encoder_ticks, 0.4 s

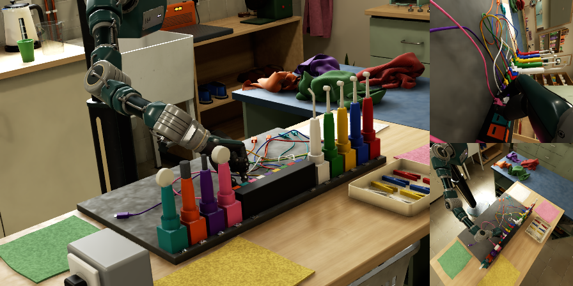R joints 31 47 -6 46 90 -65 -121, 604 -508 63, 53 -18 -83, 35 94 2, 4, tips 15 34 125, 15 60 126, 7 45 63, -10 43 56, -22 42 51. Torso joints 783. Base. Camera 1216 -1862 710, -42 84 -34, 91 41 -8
2406,2584,1976,2567,3072,1310,669,4,15,34,125,15,60,126,7,45,63,-10,43,56,-22,42,51,783,0,0,2048

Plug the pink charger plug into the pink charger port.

2446,2574,1966,2518,3064,1303,647,0,18,64,112,21,30,113,7,45,63,-10,44,56,-22,42,50,783,0,0,2048
